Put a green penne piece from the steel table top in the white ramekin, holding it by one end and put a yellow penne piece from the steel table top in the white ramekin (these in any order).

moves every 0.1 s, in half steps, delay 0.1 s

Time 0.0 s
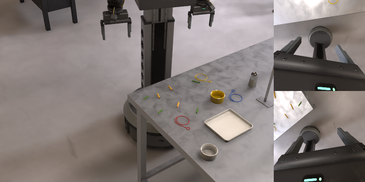C537 R473701616500600500402500479110e438620666 L583720682500600500402500479110e641633684

hold
B501500497
B505500489
R500500500 B511500478
R497502497 B517500467
R496504496 B522499456
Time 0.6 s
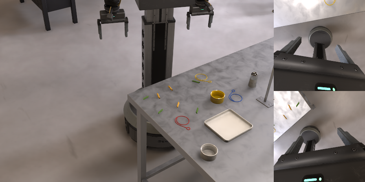C537 R468700617500600500401500483110e435620667 L580720678500600500401500483110e639633679

B527499446
L496500499 B531498438
R496500501 B535498431
B538497425
B541497421
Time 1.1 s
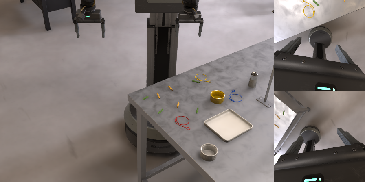C537 R435700620500600500400500507110e415620678 L559720653500600500400500507110e616633638

B542497417
B543497417
B542497416
R500498503 B541497418
B539497421
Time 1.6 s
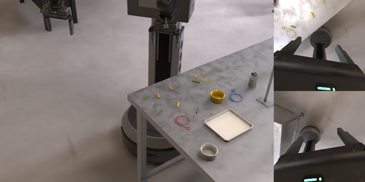C537 R401701633500600500406500534110e398620692 L529721631500600500406500534110e584633606

B537497427
B534498433
B530498442
R503498500 B526498450
B521499459
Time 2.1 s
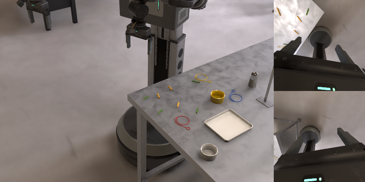C537 R374701653500600500417500556110e385620711 L497721620500600500417500556110e543633581

R503498500 B516499471
B510499481
hold
R504498499 L506498500
hold
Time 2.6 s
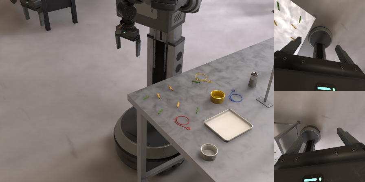C537 R366701659500600500421500562110e382620719 L487721617500600500421500562110e526633574

hold
hold
hold
L515528484500486500460e513502493 B500500500
L535554470500470500460e525518480
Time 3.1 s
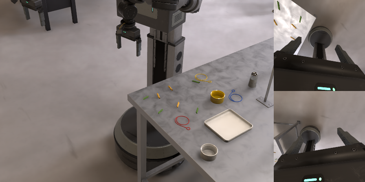C537 R366701659500600500421500562110e382620719 L487721617500600500421500561110e527633574

L549572459500460500460e536542466
L549572456500460500460e539558463
L549572456500462500460e545560463
L551572460500460500462
L555568464500460500500
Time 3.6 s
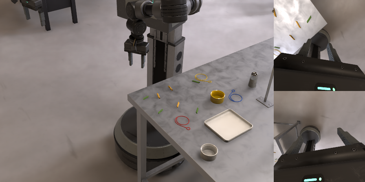C537 R367701659500600500421500562110e382621719 L498737608500600500406500534044e534643567

L560566467500460500500
L563564467500462500500
L565564468500462500500
L563562470500460500500
L562560471500462500500
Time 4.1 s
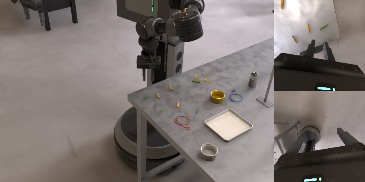C537 R367701659500600500421500562110e382621719 L513753600500600501400500502028e549658560

L556552474500466500500e566538492
L548542480500474500500e554530497
L528524488500484500500
hold
hold
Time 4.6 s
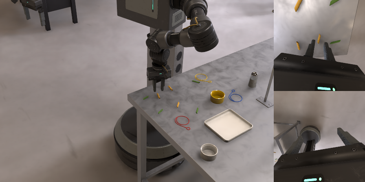C537 R367700659500600500421500562110e382620719 L524763595500600501402500480028e564667558

hold
hold
L500524500
L501546501
L501554501
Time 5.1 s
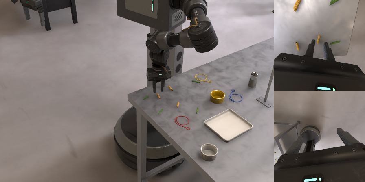C537 R367700659500600500421500562110e382620719 L524766595500600501402500480028e564668558

L500542500
L500524500
hold
hold
hold
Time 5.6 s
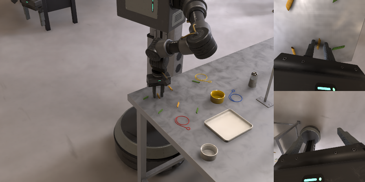C537 R367701659500600500421500562110e382620719 L524773595500600501402500480028e564676559

hold
L500500500500500500479
hold
hold
hold
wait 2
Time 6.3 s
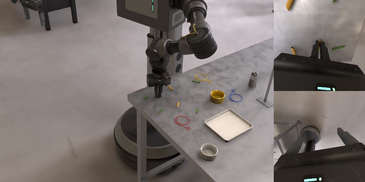C537 R367701659500600500421500562110e382620719 L524773595500600501402500480007e564676559

L501486501500500500497
L501462501
L503440494
L505428483500498500507
L508440483
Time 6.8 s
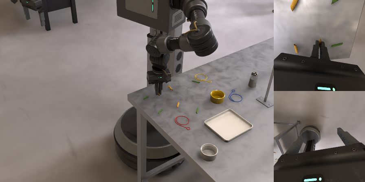C537 R367701659500600500421500562110e382620719 L524767595500600501402500480006e565671558

L506466489500500500500
hold
hold
hold
hold
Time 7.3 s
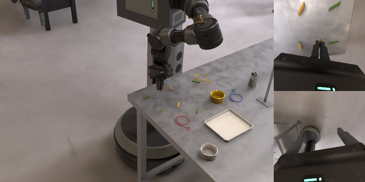C537 R367701659500600500421500562110e382620719 L525759593500600501402500479006e569665559

hold
L518496462500486500500e544488504
L536492423499472501500
L548488393499462501500
L554490391499460501500
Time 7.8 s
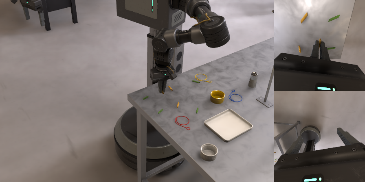C537 R366701659500600500421500562110e382621719 L529758584499600501405500468006e576663559

L553490392499460501500
L550488392497460500500
L548488393497462500500e557494519
L550492392497460500500e538494515
L551494391497460500500
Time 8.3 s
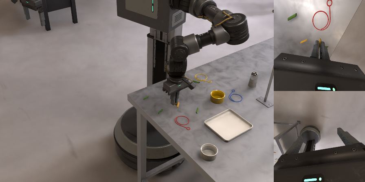C537 R366701659500600500421500562110e382621719 L543756555498600500423499437006e599663565

L551498391497460500500
L551500391497460500500
L550502392497460500500
L548506391497460500500
L548510391496460499500
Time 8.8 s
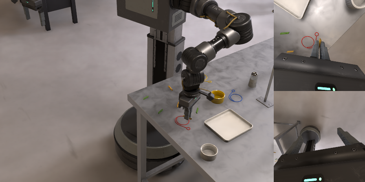C537 R367701659500600500421500562110e382620719 L554756532498600498445498417006e601663566

L550510389496462499500
L550510392496462499500
L547510395497462500500
L544510403497464497500
L537510416497470497500
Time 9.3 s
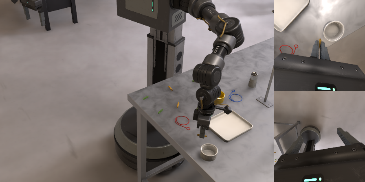C537 R367700659500600500421500562110e382620719 L567758506499600497475497403006e591667563

L528508435497476497500
L514504460497486500500
hold
hold
hold
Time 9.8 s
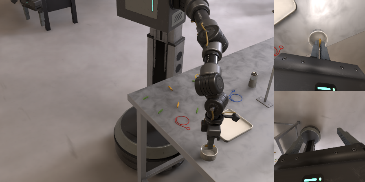C537 R366701659500600500421500562110e382620719 L571759495500600495488495401006e575673559

L500500500
hold
hold
L499528501
L501554501
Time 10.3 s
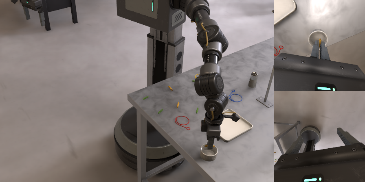C537 R366701659500600500421500562110e382620719 L571759495500600495488495401006e574673559

L501568501
L501554499
L500532500
L500512500
hold
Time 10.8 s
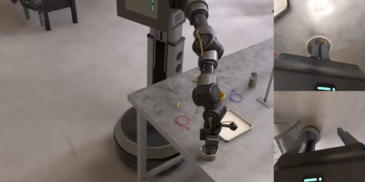C537 R367701659500600500421500562110e382620719 L572771495500600495488495401006e571682559

hold
hold
L500500500500500500510
L500500500500500500509
hold
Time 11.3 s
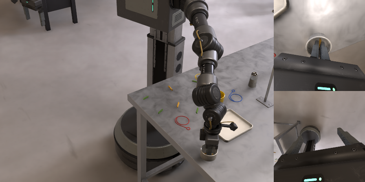C537 R367701659500600500421500562110e382620719 L572771495500600495488495401011e571682559

hold
L500484500
L500456500500498500500
L493432513500488500500
L479426538503476500500
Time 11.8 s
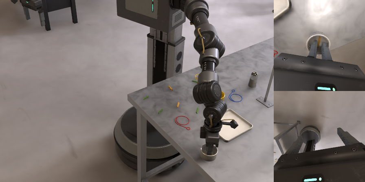C537 R366701659500600500421500562110e382620719 L571766495500600495489495401015e572680559

L462442567503466500500
L447472591503462500500
L439498605503460500500e575484518
L436508608503460500500
Re500502500 L435510610501458501500e533492510
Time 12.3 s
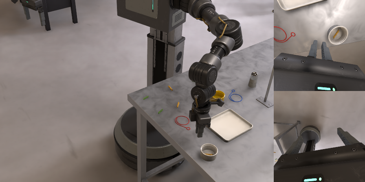C537 R367700659500600500421500562110e382620719 L561758513502600496517496402015e591669562

L435510610503458503500e521498507
L435512612503458503500e509502503
L436514614504460501500e494506497
L435514612504460501500
L435512610504460501500
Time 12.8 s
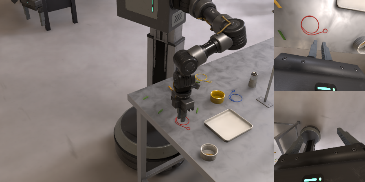C537 R367700659500600500421500562110e382621719 L545760539502600497549497413015e595669564

Re500500500 L435512610503460503500e462500488
L437512607503460503500e455496486
L444510594503466503500
L456510580504470501500
L469506554503480500500
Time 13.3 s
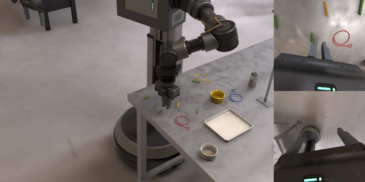C537 R367701659500600500421500562110e382620719 L530762563500600499573499432015e586669561

L485502527
hold
L501500501
L501500501
L500504500500500500513
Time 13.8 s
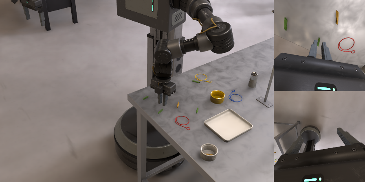C537 R367701659500600500421500562110e382620719 L527763568500600500578500437015e582670560

L500524500
L501546501
L501552501
L501544501
L501526501
